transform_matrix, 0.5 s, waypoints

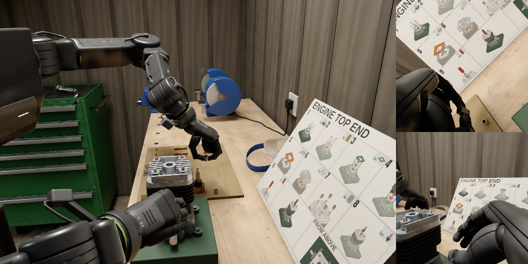R 481 -98 175, -18 76 -63, 79 49 36, 11, tips 13 27 105, 18 51 105, 3 51 105, -10 52 102, -23 53 92. L 514 196 123, 0 0 -100, -98 -18 0, 2, tips 15 -28 90, 16 -46 91, 6 -38 54, -8 -35 49, -18 -34 44. Base. Camera 625 -479 462, -18 92 -35, 98 18 -4
right matrix: -0.582 0.793 -0.180 0.481 0.431 0.488 0.759 -0.098 0.690 0.364 -0.626 0.175; gripper: 0.011; thumb: 0.013 0.027 0.105; index: 0.018 0.051 0.105; middle: 0.003 0.051 0.105; ring: -0.010 0.052 0.102; little: -0.023 0.053 0.092
left matrix: 0.185 -0.983 0.004 0.514 -0.983 -0.185 0.001 0.196 0.000 -0.004 -1.000 0.123; gripper: 0.002; thumb: 0.015 -0.028 0.090; index: 0.016 -0.046 0.091; middle: 0.006 -0.038 0.054; ring: -0.008 -0.035 0.049; little: -0.018 -0.034 0.044
base: 0.000 0.000 0.000

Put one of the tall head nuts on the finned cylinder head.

right matrix: -0.582 0.793 -0.180 0.482 0.431 0.488 0.759 -0.098 0.690 0.364 -0.626 0.175; index: 0.018 0.051 0.106; ring: -0.010 0.051 0.102; little: -0.023 0.054 0.092
left matrix: 0.222 -0.975 -0.002 0.453 -0.975 -0.222 -0.006 0.104 0.005 0.004 -1.000 0.204; gripper: 0.000; thumb: 0.015 -0.032 0.088; index: 0.016 -0.043 0.089; ring: -0.008 -0.035 0.048; little: -0.018 -0.034 0.045
